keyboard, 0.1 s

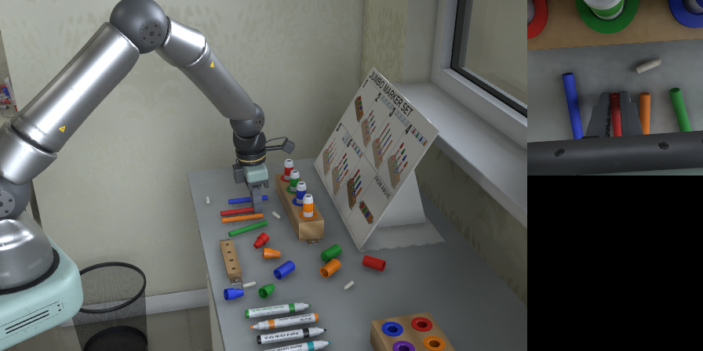R -33 749 1306, 7 100 2, 22 0 -97, 10. Base. Camera 763, -1 46 89, 100 2 0

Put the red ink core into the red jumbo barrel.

> r3 x10
